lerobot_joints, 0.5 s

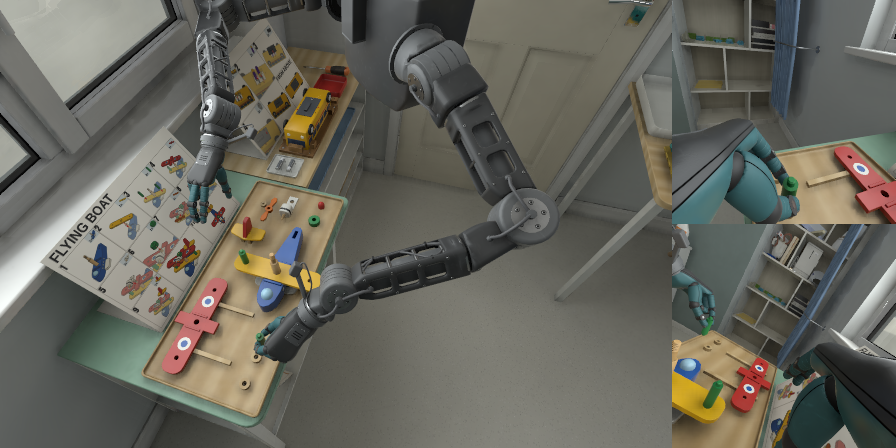R joints 85 21 -104 97 36 -32 65, 546 124 167, 17 29 -94, 67 67 32, 96, tips 15 -12 123, 23 106 124, 6 106 125, -10 41 66. L joints -13 70 -5 104 36 -30 92, 550 465 96, 44 -46 -77, -73 -69 0, 5, tips 16 -32 124, 16 -59 125, 7 -45 62, -10 -43 56. Torso joints 269. Base. Camera 501 781 867, -23 -55 -81, -91 42 -3
{"right_j1.pos": 85.3, "right_j2.pos": 20.8, "right_j3.pos": -103.8, "right_j4.pos": 97.1, "right_j5.pos": 35.9, "right_j6.pos": -32.1, "right_j7.pos": 65.3, "right_grip.pos": 100, "right_thumb_x.pos": 15.0, "right_thumb_y.pos": -12.3, "right_thumb_z.pos": 123.0, "right_index_x.pos": 23.2, "right_index_y.pos": 105.5, "right_index_z.pos": 124.3, "right_middle_x.pos": 5.9, "right_middle_y.pos": 106.4, "right_middle_z.pos": 125.3, "right_ring_x.pos": -9.5, "right_ring_y.pos": 40.6, "right_ring_z.pos": 65.8, "left_j1.pos": -13.1, "left_j2.pos": 70.1, "left_j3.pos": -5.0, "left_j4.pos": 103.8, "left_j5.pos": 36.2, "left_j6.pos": -30.1, "left_j7.pos": 91.9, "left_grip.pos": 5, "left_thumb_x.pos": 15.7, "left_thumb_y.pos": -32.0, "left_thumb_z.pos": 124.1, "left_index_x.pos": 16.2, "left_index_y.pos": -58.9, "left_index_z.pos": 125.4, "left_middle_x.pos": 6.7, "left_middle_y.pos": -44.8, "left_middle_z.pos": 62.3, "left_ring_x.pos": -10.0, "left_ring_y.pos": -42.6, "left_ring_z.pos": 55.7, "t1.pos": 268.9, "forward.pos": 0.0, "left.pos": 0.0, "turn_left.pos": 0.0}

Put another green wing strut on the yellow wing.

{"right_j1.pos": 85.4, "right_j2.pos": 20.8, "right_j3.pos": -103.8, "right_j4.pos": 97.1, "right_j5.pos": 36.0, "right_j6.pos": -32.1, "right_j7.pos": 65.3, "right_grip.pos": 100, "right_thumb_x.pos": 14.9, "right_thumb_y.pos": -12.0, "right_thumb_z.pos": 123.1, "right_index_x.pos": 22.6, "right_index_y.pos": 105.7, "right_index_z.pos": 124.2, "right_middle_x.pos": 5.5, "right_middle_y.pos": 106.3, "right_middle_z.pos": 125.3, "right_ring_x.pos": -9.5, "right_ring_y.pos": 40.6, "right_ring_z.pos": 65.7, "left_j1.pos": -51.8, "left_j2.pos": 80.4, "left_j3.pos": 24.1, "left_j4.pos": 110.6, "left_j5.pos": 65.1, "left_j6.pos": -14.7, "left_j7.pos": 64.2, "left_grip.pos": 0, "left_thumb_x.pos": 17.1, "left_thumb_y.pos": -42.9, "left_thumb_z.pos": 121.0, "left_index_x.pos": 17.5, "left_index_y.pos": -49.3, "left_index_z.pos": 122.0, "left_middle_x.pos": 6.7, "left_middle_y.pos": -44.8, "left_middle_z.pos": 62.2, "left_ring_x.pos": -10.0, "left_ring_y.pos": -42.6, "left_ring_z.pos": 55.6, "t1.pos": 268.2, "forward.pos": -0.1, "left.pos": 0.0, "turn_left.pos": 0.0}
